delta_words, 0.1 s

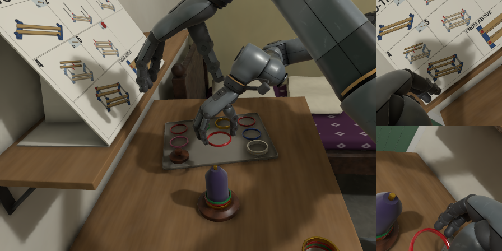R 33 457 672, 0 100 0, -97 0 -23, 66, tips 16 3 123, 27 85 125, 6 87 125, -16 80 121. L -30 186 459, 0 100 0, 99 0 -16, 96, tips 17 13 122, 29 -106 123, 6 -107 125, -18 -107 121. Camera 617, -6 53 85, 99 11 0

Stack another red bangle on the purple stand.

R left 8 up 9 near 50 ccw 3 close 15t500503500i500498500m500500500r500500500 L right 0
